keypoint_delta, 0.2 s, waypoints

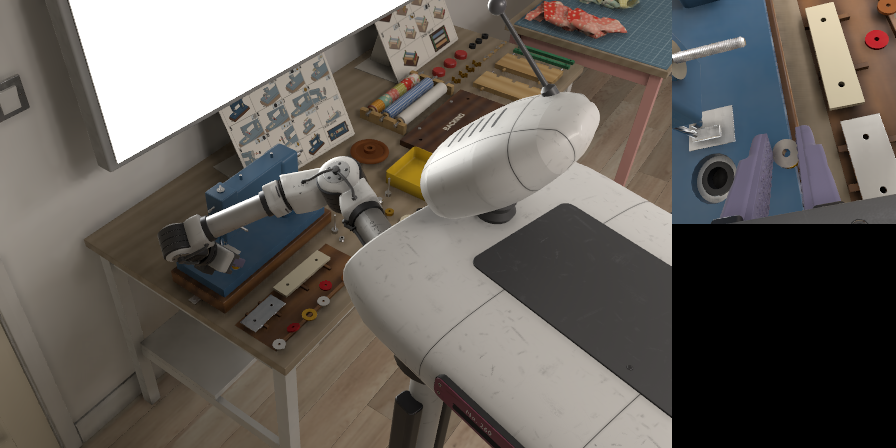R -230 1140 1155, 41 74 53, 80 0 -60, 19. Base. Camera 1266, 0 66 75, 100 0 0

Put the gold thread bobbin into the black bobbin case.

R448502505502499498495499504 B500500500
